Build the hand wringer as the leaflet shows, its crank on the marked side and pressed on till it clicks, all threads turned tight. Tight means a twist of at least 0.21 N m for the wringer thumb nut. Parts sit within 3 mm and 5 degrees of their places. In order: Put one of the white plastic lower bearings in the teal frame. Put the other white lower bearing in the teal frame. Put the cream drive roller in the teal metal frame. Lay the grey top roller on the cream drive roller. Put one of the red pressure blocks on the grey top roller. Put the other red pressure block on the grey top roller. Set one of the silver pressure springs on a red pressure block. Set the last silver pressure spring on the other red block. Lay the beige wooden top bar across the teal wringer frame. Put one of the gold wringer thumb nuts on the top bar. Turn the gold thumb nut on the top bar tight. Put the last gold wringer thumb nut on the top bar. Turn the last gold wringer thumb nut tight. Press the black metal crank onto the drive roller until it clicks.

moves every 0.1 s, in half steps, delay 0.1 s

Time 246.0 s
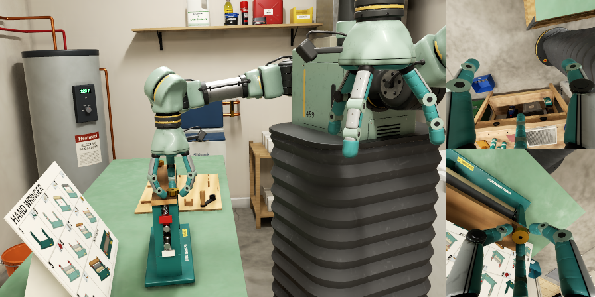C513 R464575480500600500526500404033t500475647i522512647m479512647e458528549 L546527388500600500461500592142t500582647i571459647m429459647e617463390

R501496506498338499500
R501498506498338499500
R501498506500338500500
R502496504500338500500
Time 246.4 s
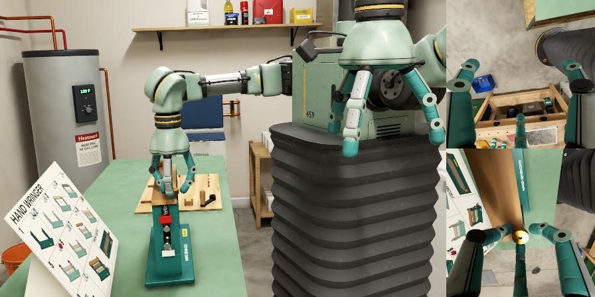C513 R464575480501600501594499467033t500475647i522512647m479512647e457519550 L546527388500600500461500592142t500582647i571459647m429459647e617463390

R500496503500338500500
R500496503500336500500
R500498503498336499500
R500498503498336499500
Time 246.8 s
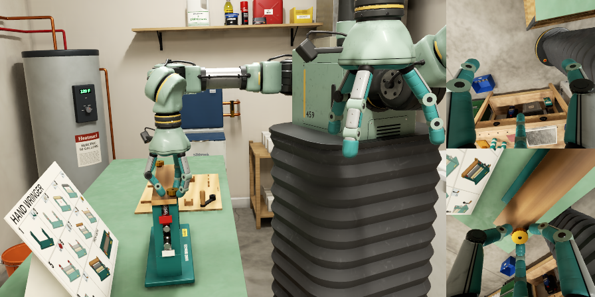C513 R464575480500600501591499541033t500475647i522512647m479512647e457514550 L546527388500600500461500592142t500582647i571459647m429459647e617463390

R500498503498338499500
R500498503500338500500
R502496501499338502500
R503496503500336500500e503478497
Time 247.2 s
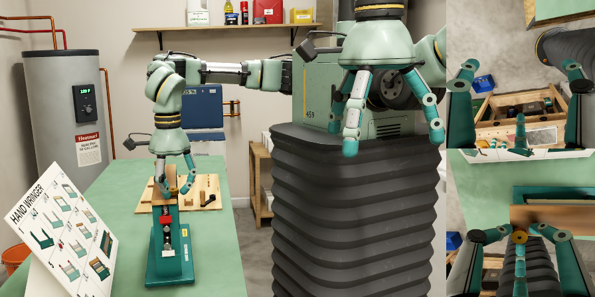C513 R463575480500600501527499596033t500475647i522512647m479512647e458508550 L546527388500600500461500592142t500582647i571459647m429459647e617463390

R503496503498336499500
R500498503500336500500
R500498503500338500500
R500498503500338500500
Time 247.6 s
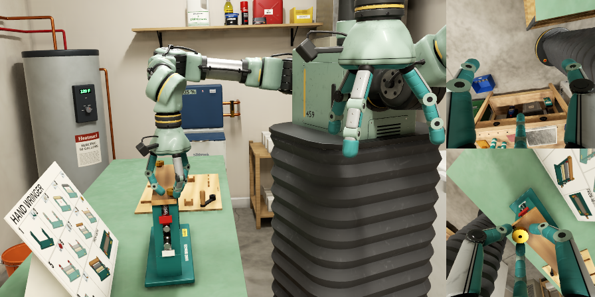C513 R464575480500600500444499583033t500475647i522512647m479512647e458504550 L546527388500600500461500592142t500582647i571459647m429459647e617463390

R502498504500338500500
R502496504498336499500
R502498504498336499500t500505500i495497500m505497500
R500496503500336500500
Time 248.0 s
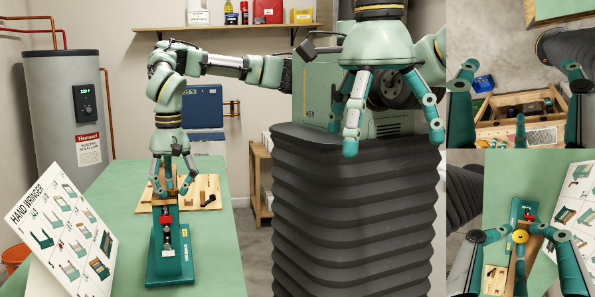C513 R464575480500600500400500500033t500475647i522512647m479512647e459499549 L546527388500600500461500592142t500582647i571459647m429459647e617463390

R500498503500348500500t500505500i495497500m505497500
R502498504500390500500t500505500i499499500m505497500
Rt500504498i495496497m505498497
R502498504t500507497i490493495m509495495
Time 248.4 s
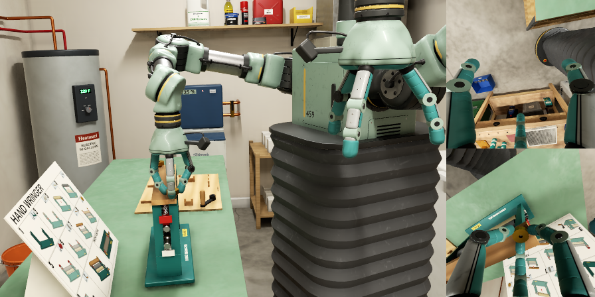C513 R463575480500600500427500432025t500480647i519512648m483509648e460496549 L546527388500600500461500592142t500582647i571459647m429459647e617463390

Rt500507496i489492494m510495494
hold
hold
hold
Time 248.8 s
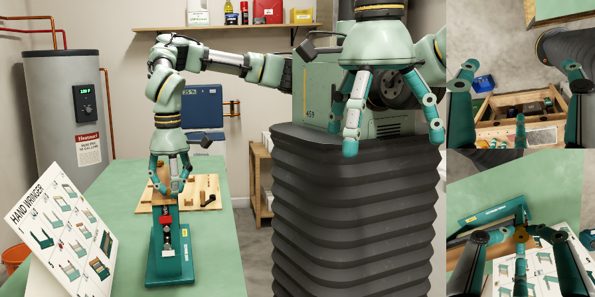C513 R463575480500600500431500427023t500480646i518511647m484509646e460496548 L546527388500600500461500592142t500582647i571459647m429459647e617463390

R502496504500548500500m509495496
R502496504500596500500
R502496504500638500500
R502496504500654500500
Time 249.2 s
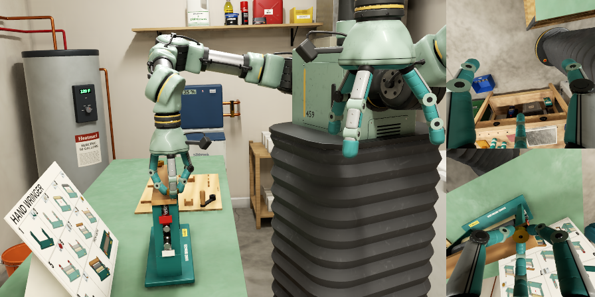C513 R463575480500600500419500441023t500480646i518510647m485510646e460497549 L546527388500600500461500592142t500582647i571459647m429459647e617463390

R503496503500660500500
R503496503500662500500t500509496i487493494m509493495
R503498503500662500500t500510496i485493493m510492494e494532501
R500498503500664500500t500511495m511491493
